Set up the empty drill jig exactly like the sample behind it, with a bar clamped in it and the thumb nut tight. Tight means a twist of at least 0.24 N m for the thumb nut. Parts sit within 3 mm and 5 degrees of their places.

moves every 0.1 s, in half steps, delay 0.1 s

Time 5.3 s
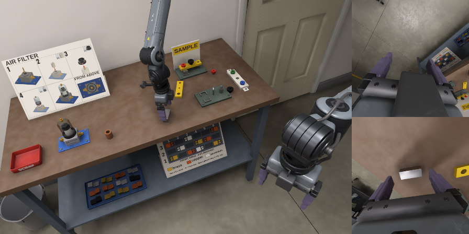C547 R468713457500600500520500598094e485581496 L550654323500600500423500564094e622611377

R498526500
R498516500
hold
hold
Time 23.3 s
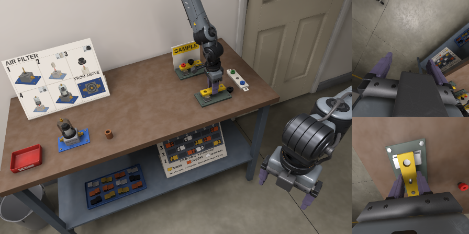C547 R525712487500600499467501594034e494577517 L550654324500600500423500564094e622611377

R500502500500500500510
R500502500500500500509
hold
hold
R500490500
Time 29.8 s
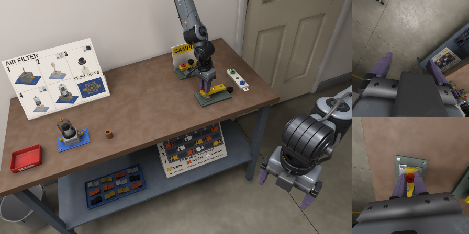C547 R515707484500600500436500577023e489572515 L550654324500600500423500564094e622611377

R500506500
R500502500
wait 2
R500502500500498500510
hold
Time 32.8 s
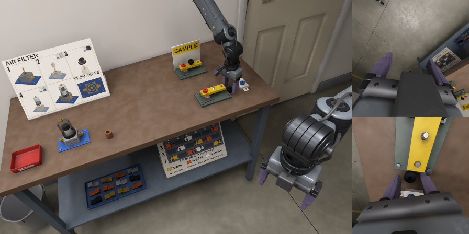C547 R547717494500600500436500577052e504586516 L550654324500600500423500564094e622611377

hold
R500500500500500500460
R500500500500500500460
R500500500500500500460
hold
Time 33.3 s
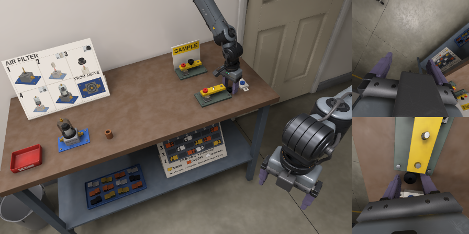C547 R547718494500600500436500577052e504587516 L550654324500600500423500564094e622611377

R500500500500500500460
R500500500500500500468
hold
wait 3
R500482500
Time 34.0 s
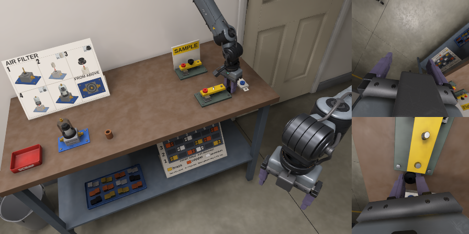C547 R547718494500600500436500577030e504587516 L550654324500600500423500564094e622611377

R498458500
R488428499500490500500
R475412494500476498500
R445426485500452500500
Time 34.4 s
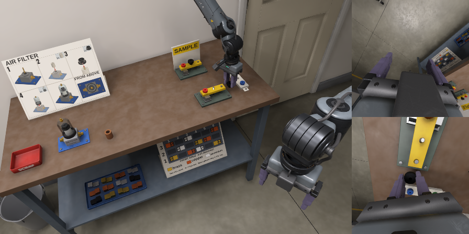C547 R545706493500600501432500573030e500581519 L550654324500600500423500564094e622611377

R422454476498430500500
R422482476500426498500
R434502483500438500500
R457514488500460500500
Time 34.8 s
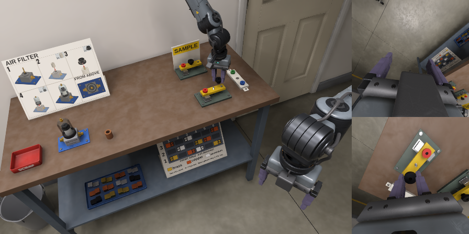C547 R530698489501600500405501532030e489568518 L550654324500600500423500564094e622611377

R477518494500478500500
R492514497
R500508500
R500504500
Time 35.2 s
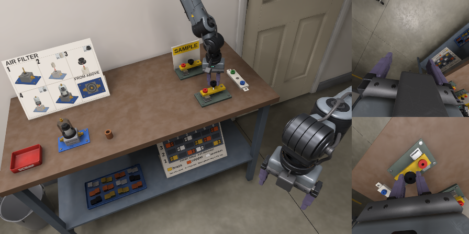C547 R525701488501600500402501518030e488569516 L550654324500600500423500564094e622611377

hold
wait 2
R500502498
R500506498
R502506498
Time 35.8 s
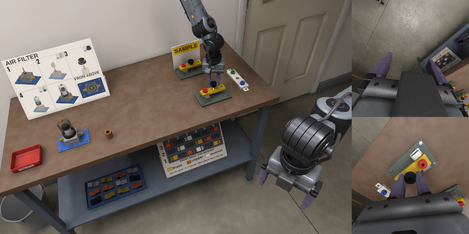C547 R525702487501600500402500518030e488570516 L550654324500600500423500564094e622611377

R502506500
R500508500
R500512500
R500514500
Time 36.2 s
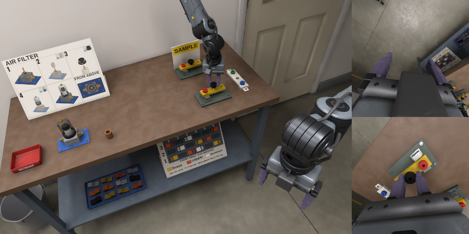C547 R526703487501600500402501518030e488570516 L550654324500600500423500564094e622611377

R500516502
hold
hold
hold
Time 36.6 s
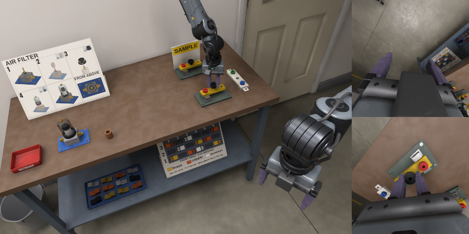C547 R525703487501600500402501518029e488571516 L550654324500600500423500564094e622611377

R502502504
R502496504498500500500
R502492504482500503500
R500490500466500507500
R498494500474500506500
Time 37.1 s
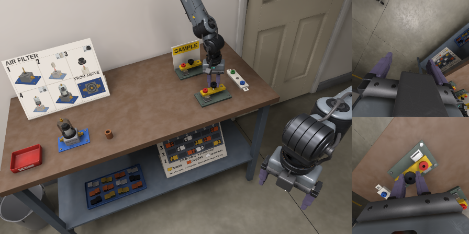C547 R526703487500600495402501518029e489570517 L550654323500600500423500564094e622611377

hold
R498500496
hold
hold
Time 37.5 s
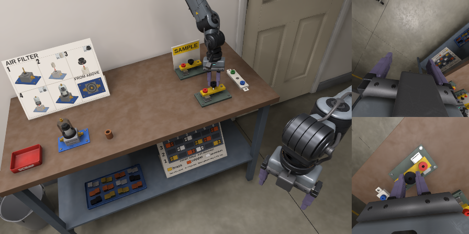C547 R526702487497599484402500518029e490569519 L550654324500600500423500564094e622611377

R500502502
R500504502498502500500
R500506502
R500508500
R500508500
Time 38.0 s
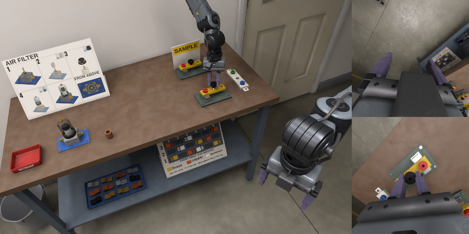C547 R525703487497598483402500519029e491570519 L550654324500600500423500564094e622611377

R500508500
R500508500
R500506500
hold
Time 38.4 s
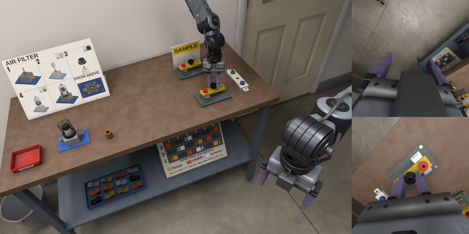C547 R525705488497598483402500519029e491571519 L550654324500600500423500564094e622611377

hold
R500502498502548498500e506510500
R500502498502594498500
R500502498500610498500
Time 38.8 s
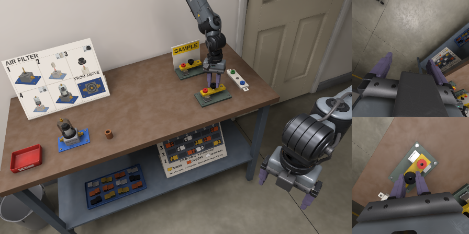C547 R525705488493599484409500542029e492572519 L550654324500600500423500564094e622611377

R500502500500612498500
R500502500500614498500
R500502500500614498500
R502504498500612498500
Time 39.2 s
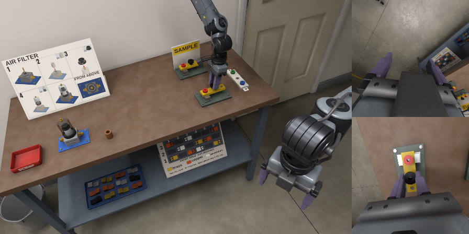C547 R525705488483599497483500598029e497576522 L550654324500600500423500564094e622611377

R502504498500612498500
R502504498498612500500
R502504498498612500500
R502504498498612500500
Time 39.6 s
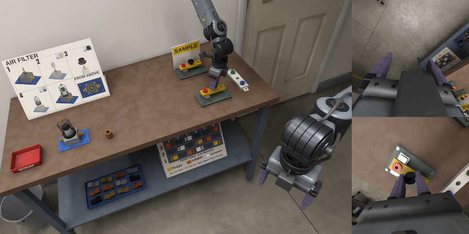C547 R525705488485598509554500584029e501577523 L550654324500600500423500564094e622611377

R502504498498614500500
R502504498498614500500e527508514
R500504498498612500500
R500504498498612500500
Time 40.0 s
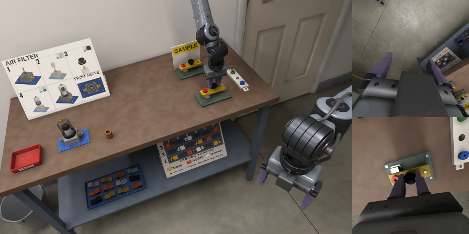C547 R526705488497598517599500515029e506578527 L550654324500600500423500564094e622611377

R500504496498612500500
R500504498498612500500
R498502496500614500500
R498502498500614500500
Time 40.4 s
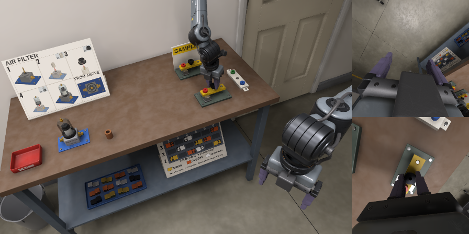C547 R526705488511598514576500435029e515579531 L550654324500600500423500564094e622611377

R498502498500612502500
R498502498500612502500
R496502498500614502500
R496502498500612500500e577502514
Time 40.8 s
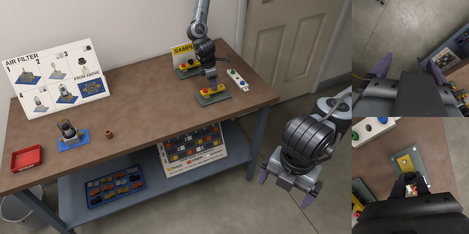C547 R526705488518598501501501400029e527580536 L550654324500600500423500564094e622611377

R496502498500612500500
R496502500500612502500
R494502500500604500500e590508495
R494502502500566500500
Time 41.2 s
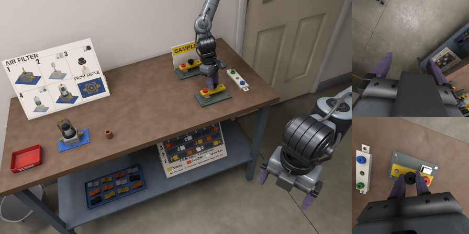C547 R526705487512598487426501433029e546581538 L550654323500600500423500564094e622611377

hold
hold
hold
R496502502502500502515
hold
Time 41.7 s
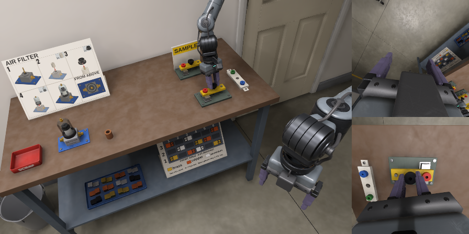C547 R526705487510598485414501448029e554581538 L550654323500600500423500564094e622611377

hold
hold
hold
hold
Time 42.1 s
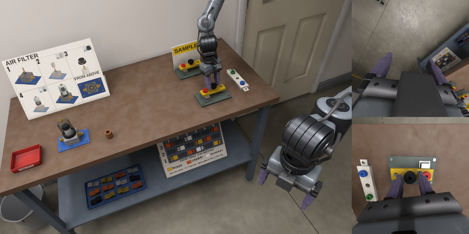C547 R525705488509599486414501449044e554581537 L550654324500600500423500564094e622611377

R500500498508500505500
R498498498523500514500
R502496500525500516500
hold
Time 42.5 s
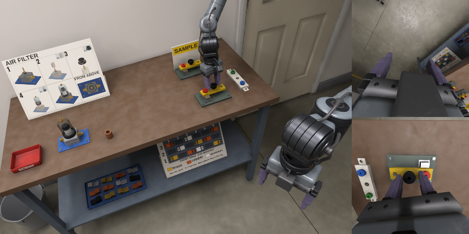C547 R525705488504600494414500449044e556582537 L550654324500600500423500564094e622611377

hold
R498500500502500502500
hold
R500500500500500500500
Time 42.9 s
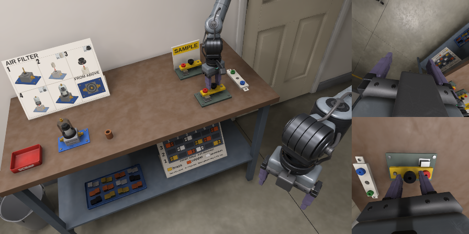C547 R525705488500600500414500449044e557582537 L550654324500600500423500564094e622611377

R500500500500474500495e471494510
R500500500500430500500
R498500500500400500500
R500500498500390500500e403480510
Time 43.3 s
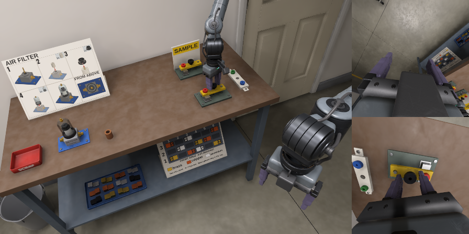C547 R526705488500600500430500429044e550580539 L550654324500600500423500564094e622611377

R502500498500390500500
R500500500500390498500
R502500500500390498500
R500500500500390500500
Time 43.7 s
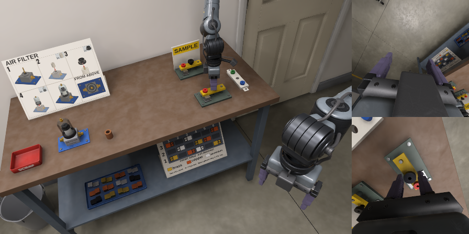C547 R526705487500600500507500400039e530576539 L550654324500600500423500564094e622611377

R500500500500392500500
R500500500500392500500
R500500500500390500500
R500500500500390500500
